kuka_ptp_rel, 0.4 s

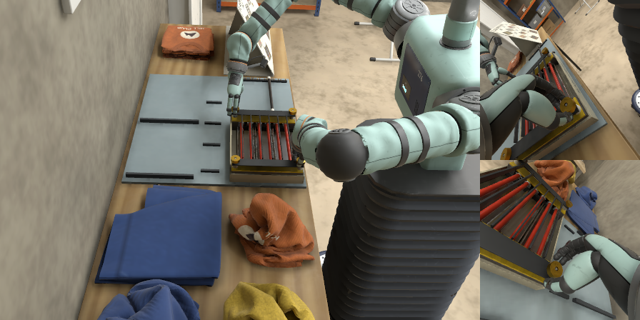R joints 99 62 -127 84 -19 37 78, 525 -241 79, 0 0 -100, 26 97 0, 34, tips 12 16 105, 20 62 105, 5 63 105. L joints 92 46 -104 120 70 -29 30, 350 0 79, -1 -1 -100, -9 100 -1, 12, tips 13 -27 104, 19 -56 106, 5 -47 102. Torso joints 259. Base. Camera 562 979 927, -4 -75 -66, -100 1 5

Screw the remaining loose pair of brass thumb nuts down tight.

R: PTP_REL {A1 0.11, A2 -0.04, A3 -0.07, A4 0.09, A5 -0.01, A6 -0.10, A7 0.13}
R: GRIP(33.5)
L: PTP_REL {A1 3.70, A2 -2.28, A3 -3.10, A4 -6.16, A5 38.23, A6 3.31, A7 -49.49}
L: GRIP(0.0)
L: SET_thumb({thumb_x -0.6, thumb_y -3.8, thumb_z -1.4})
L: SET_index({index_x 0.1, index_y 2.1, index_z -0.8})
L: SET_middle({middle_x 0.0, middle_y 0.9, middle_z -0.2})
